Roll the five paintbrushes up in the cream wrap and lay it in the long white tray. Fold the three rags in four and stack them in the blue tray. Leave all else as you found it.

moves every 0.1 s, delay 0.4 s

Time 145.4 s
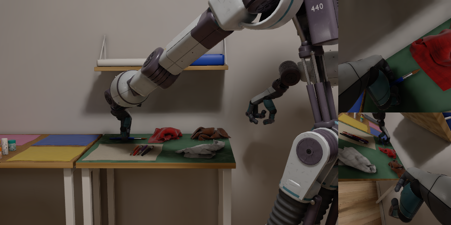C508 R597587766500600500426500568011t524535633i526581636m509554593e730515732 L450610805500600500496500400012t524465633i526419635m508446593e493522683

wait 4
Lt500497500i500503501
Lt500495500i500504501
Li500504500
Li501505500
Li501505500
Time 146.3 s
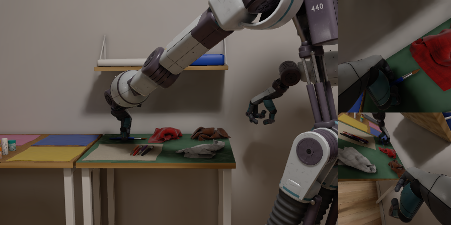C508 R597587766500600500426500568011t524535633i526581636m509554593e730515732 L450611805500600500496500400012t524465633i526419635m508446593e494521684

Lt500499500
Lt500498500i500504501
Lt500497500i500504501
Lt500496500i500504501
Lt500500499i500500499
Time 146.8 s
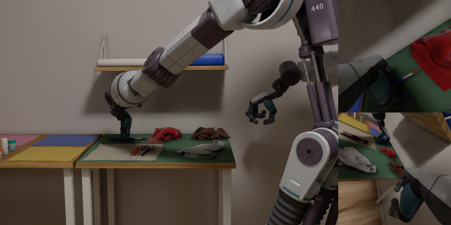C508 R597587766500600500426500568011t524535633i526581636m509554593e730515732 L450611805500600500496500400004t524460633i527425635m508446593e494521684

Lt500498498i500501498m500500498
Lt501497498i501503498m500501496
L499500500
Lm500500496
L500500500t500496499i500503499m500500496
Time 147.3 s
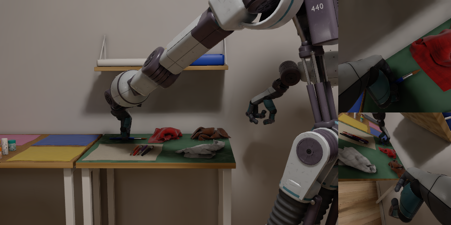C508 R597587766500600500426500567011t524535633i526581636m509554593e730515732 L450611805500600500496500400001t524458634i527429636m508446593e494521684

L501501500m500500496
Lm500500496
L500502500m500500496
hold
Lm500500496
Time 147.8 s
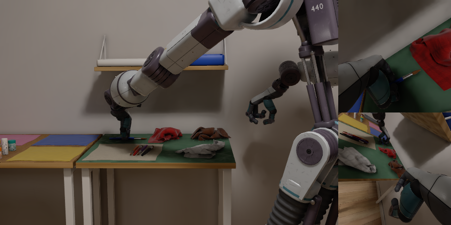C508 R597587766500600500426500567011t524535633i526581636m509554593e730515732 L450611805500600500496500400000t524458633i528430635m509446588e494521684

L500501500
hold
Lm500499498
hold
hold
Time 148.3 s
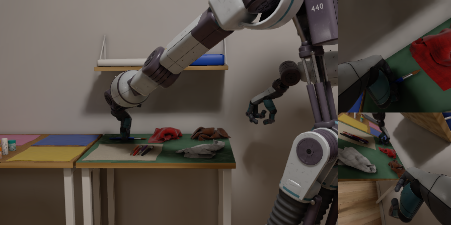C508 R597587766500600500426500567011t524535633i526581636m509554593e730515732 L450611805500600500496500400000t524458633i527430634m509446582e494521684

L500496500
L500490500
L499487498500498500500
L500487495500495500500
L500490487500493500500
L500491480501491500500
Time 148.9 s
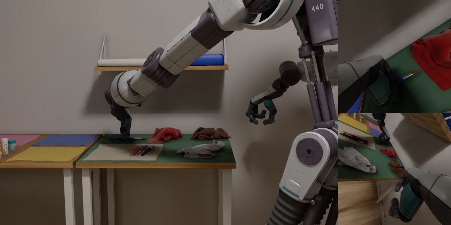C508 R597587766500600500426500568011t524535633i526581636m509554593e730515732 L450610805500600500496500400000t524458633i527429635m509445579e493522683

L499493473501490500500
L499494470500491499500
L499496469500491499500
L500497469500490499500
L500498471500490499500
